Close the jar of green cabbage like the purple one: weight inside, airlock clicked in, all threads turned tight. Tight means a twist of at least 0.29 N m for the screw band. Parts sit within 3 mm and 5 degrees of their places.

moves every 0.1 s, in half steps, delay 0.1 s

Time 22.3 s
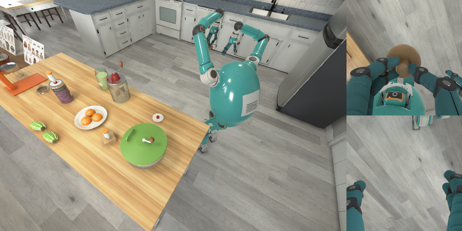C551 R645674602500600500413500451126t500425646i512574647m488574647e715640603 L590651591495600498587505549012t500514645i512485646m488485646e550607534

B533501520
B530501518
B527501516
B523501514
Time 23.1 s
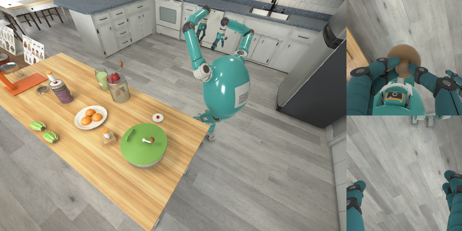C551 R620674622500600500418500443126t500425646i512574647m488574647e691640630 L567651606495600497582505558012t500514645i512485646m488485646e533607545

B506500504
B503500502
B502500503
B506499507
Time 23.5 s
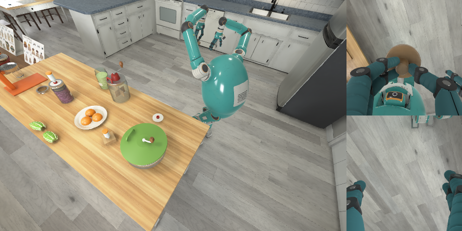C551 R617674624500600500419500442126t500425646i512574647m488574647e687640633 L564651608495600497581505559012t500514645i512485646m488485646e531607546

B511498513
B517497519
B522496526
B526495532
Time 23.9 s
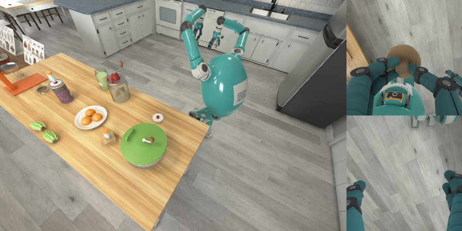C551 R612673628500600501421500439126t500425646i512574647m488574647e681640640 L559651609495600497579505562012t500514645i512485646m488485646e528607547

B531494537
B535494542
B539494547
B544493553
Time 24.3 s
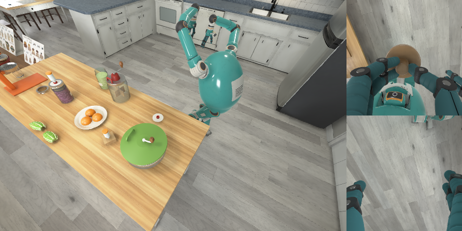C551 R593673638500600501428500431126t500425646i512574647m488574647e661640657 L543651614496600497571505570012t500514645i512485646m488485646e519607549

B548493558
B552492562
B555492566
B558492570
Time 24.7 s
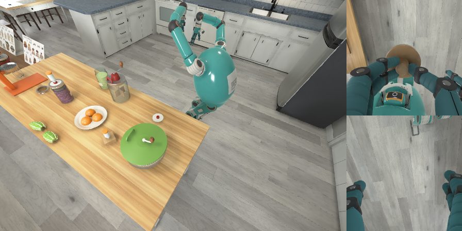C551 R562673650500600500441500419126t500425646i512574647m488574647e626640681 L517651618496600496558505581012t500514645i512485646m488485646e504607549

B561492573
B563492576
L497500501498500499500 B565491579
Lt500487494 B567491581
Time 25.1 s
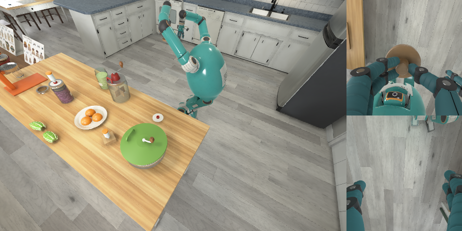C551 R520673657500600500460500408126t500425646i512574647m488574647e576640701 L483651616497600495539505592012t500514645i512485646m488485646e486607546

B569491583
B571491584
L497500496 B572491586
B572491586
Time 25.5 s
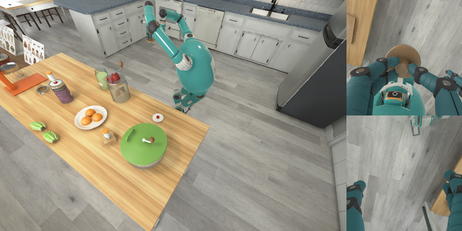C551 R473673654500600500484500401126t500425646i512574647m488574647e515640710 L447651605499600494516506599012t500513645i512484646m488485646e467607538

B572491586
B571491585
B570492585
B569492584
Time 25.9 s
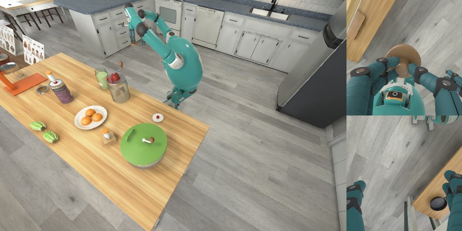C551 R425674639500600500509500400126t500425646i512574647m488574647e452640703 L412651585501600494490506599012t500513645i512484646m488485646e449607525

B568491582
B567491580
B565491578
B562492574
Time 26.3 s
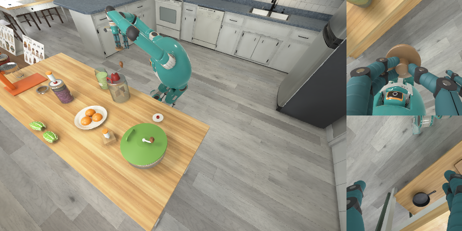C551 R384674612500600500534500406126t500425646i512574647m488574647e395640682 L386651557502600495465506594012t500513645i512484646m488485646e436607508

B559492571
R503498499500500500500 B556492567
B552492563
R502500501 B548493559
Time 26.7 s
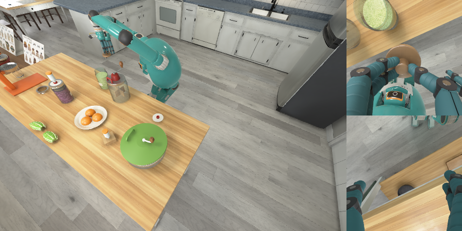C551 R355673582500600500553500415126t500425646i512574647m488574647e350640652 L369651528503600495446506584012t500513645i512484646m488485646e428607491

B545493555
B541493549
B536494544
B532495539
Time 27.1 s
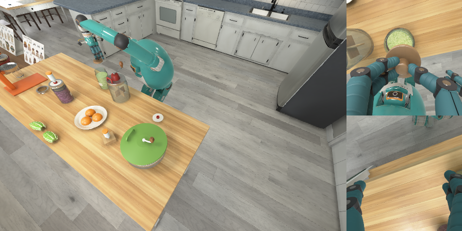C551 R338674554500600500567500425126t500425646i512574647m488574647e321640623 L360651504504600496433506574012t500513645i512484646m488485646e425607478

B527495533
B523496527
B518497521
B513497516
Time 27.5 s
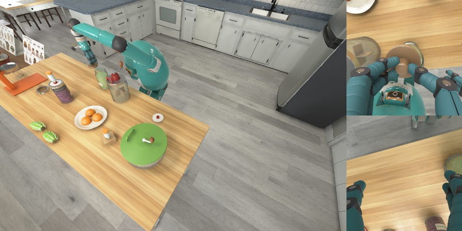C551 R330674536500600500574500433126t500425646i512574647m488574647e306640603 L357651488504600496426506567012t500513645i512484646m488485646e424607469

B507498509
hold
hold
hold
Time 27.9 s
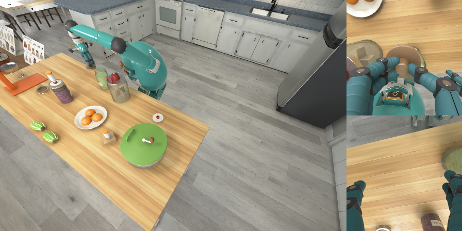C551 R327674531500600500576500435126t500425646i512574647m488574647e302640596 L356651483505600497424506564012t500513645i512484646m488485646e424607466

hold
hold
hold
hold
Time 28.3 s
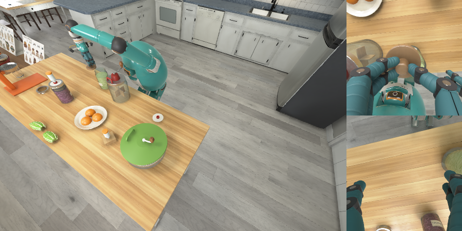C551 R328674531500600500576500435126t500425646i512574647m488574647e302640597 L356651484505600496424506564012t500513645i512484646m488485646e424607466

L504504509
L508510520
L513520539
L518528555
